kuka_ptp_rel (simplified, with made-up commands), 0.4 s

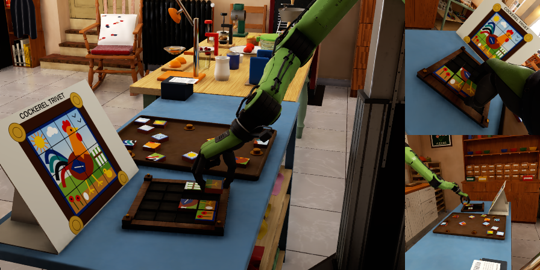R joints 3 39 68 -66 82, 395 -579 67, -1 -4 -100, 13 -99 4, 40, tips 15 18 124, 24 74 125, 6 72 125, -10 43 56. Torso joints 867. Base. Camera 1424 -507 605, -92 -9 -37, -10 99 1

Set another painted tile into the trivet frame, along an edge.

PTP_REL {A1 -0.25, A2 0.06, A3 0.47, A4 -0.24, A5 0.18}
GRIP(25.3)
SET_base({forward 6.4, left -0.1, turn_left -1.70})
